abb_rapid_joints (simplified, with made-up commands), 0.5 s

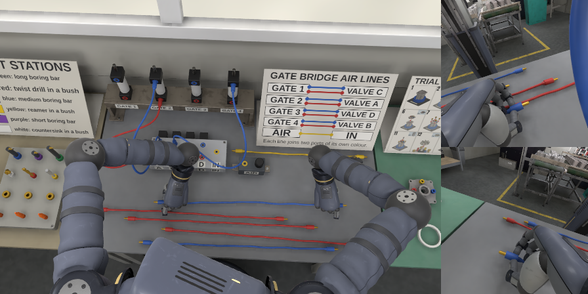R joints 84 50 -123 87 96 -94 -134, 392 -418 25, 0 -40 -91, -100 2 -1, 2, tips 18 34 106, 18 58 107, 6 45 62, -10 43 55, -22 42 50. L joints 85 17 -125 86 -63 86 73, 375 161 23, -2 41 -91, 100 6 0, 0, tips 17 -38 105, 19 -61 107, 7 -43 68, -10 -40 60, -21 -40 54. Torso joints 743. Base. Camera 82 -48 1191, 40 2 -92, 5 -100 0
T_ROB_R: MoveAbsJ [83.9,49.6,-123.0,86.6,95.5,-94.3,-134.3], v10, fine, tool0;
T_ROB_R: g_MoveTo 1.8;
T_ROB_R: Set_thumb [18.0,34.5,105.6];
T_ROB_R: Set_index [18.5,57.6,107.0];
T_ROB_R: Set_middle [6.4,45.0,62.3];
T_ROB_R: Set_ring [-10.4,43.2,55.4];
T_ROB_R: Set_little [-22.1,41.9,50.5];
T_ROB_L: MoveAbsJ [84.7,16.6,-125.2,85.7,-63.2,86.1,72.5], v10, fine, tool0;
T_ROB_L: g_MoveTo 0.0;
T_ROB_L: Set_thumb [17.5,-38.3,104.8];
T_ROB_L: Set_index [18.7,-60.5,106.6];
T_ROB_L: Set_middle [6.6,-43.4,67.6];
T_ROB_L: Set_ring [-9.6,-40.5,59.7];
T_ROB_L: Set_little [-20.8,-39.7,54.0];
Set_torso [743.3];
Set_base [0.0,0.0,0.0];

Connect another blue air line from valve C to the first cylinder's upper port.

T_ROB_R: MoveAbsJ [83.8,49.6,-123.0,86.5,95.5,-94.2,-134.3], v10, fine, tool0;
T_ROB_R: g_MoveTo 0.0;
T_ROB_R: Set_thumb [18.8,41.9,101.5];
T_ROB_R: Set_index [19.5,50.3,102.9];
T_ROB_R: Set_middle [6.5,44.3,63.0];
T_ROB_R: Set_ring [-10.6,43.0,55.4];
T_ROB_R: Set_little [-21.7,41.9,50.4];
T_ROB_L: MoveAbsJ [84.7,16.5,-125.1,85.7,-63.1,86.3,72.6], v10, fine, tool0;
T_ROB_L: Set_thumb [19.7,-53.7,94.2];
T_ROB_L: Set_index [21.3,-44.1,96.3];
T_ROB_L: Set_middle [6.6,-43.4,63.1];
T_ROB_L: Set_ring [-10.0,-41.5,57.0];
T_ROB_L: Set_little [-21.0,-40.8,52.0];
Set_base [-0.1,0.0,0.0];
